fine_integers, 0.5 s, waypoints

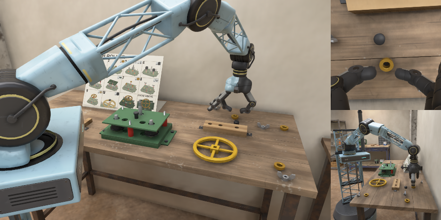R 842 382 38, 1 0 -100, -76 65 -1, 35, tips 0 -30 158, 30 118 163, 0 28 160, -30 123 159. Base. Camera 244 -537 510, 24 88 -40, 96 -27 -1
84153,38231,3779,-13131,28453,-66,3502,0,-3044,15799,3034,11776,16298,0,2789,15981,-3034,12289,15868,0,0,0

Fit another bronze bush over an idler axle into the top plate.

84048,38326,2419,-13130,28452,-65,3501,0,-3059,15719,3034,12473,15674,0,2814,15986,-3034,12528,15634,0,1,-1
